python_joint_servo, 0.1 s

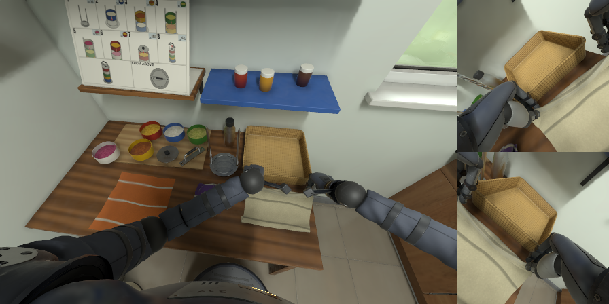R joints 31 59 -65 108 23 -48 56, 479 -265 95, -1 0 -100, 99 13 -1, 0, tips 15 39 125, 22 52 126, 4 51 126, -12 47 122, -28 49 109. L joints 23 4 -55 92 -6 -77 49, 482 -52 95, -1 0 -100, -99 14 1, 0, tips 15 -40 124, 21 -53 126, 4 -53 125, -13 -47 122, -28 -49 109. Torso joints 847. Base. Head 8 52. Camera 125 10 751, 61 9 -79, 14 -99 0
right.servo_j([0.532, 1.036, -1.131, 1.892, 0.406, -0.840, 0.980])
right.gripper.move(0.000)
right.move_thumb(0.015, 0.039, 0.125)
right.move_index(0.022, 0.052, 0.126)
right.move_middle(0.004, 0.051, 0.126)
right.move_ring(-0.012, 0.047, 0.122)
right.move_little(-0.028, 0.049, 0.109)
left.servo_j([0.400, 0.074, -0.965, 1.610, -0.097, -1.345, 0.860])
left.gripper.move(0.000)
left.move_thumb(0.015, -0.040, 0.124)
left.move_index(0.021, -0.053, 0.126)
left.move_middle(0.004, -0.053, 0.125)
left.move_ring(-0.013, -0.047, 0.122)
left.move_little(-0.028, -0.049, 0.109)
torso.move(0.847)
base.move(0.000, 0.000, 0.000)
head.move(0.140, 0.908)

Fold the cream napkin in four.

right.servo_j([0.529, 1.078, -1.118, 1.965, 0.417, -0.874, 0.992])
right.move_thumb(0.017, 0.058, 0.119)
right.move_index(0.020, 0.041, 0.122)
right.move_middle(0.005, 0.045, 0.123)
left.servo_j([0.392, 0.078, -0.964, 1.682, -0.099, -1.410, 0.852])
left.move_thumb(0.017, -0.055, 0.119)
left.move_index(0.020, -0.044, 0.123)
left.move_middle(0.004, -0.049, 0.123)
left.move_little(-0.028, -0.048, 0.109)
head.move(0.142, 0.908)
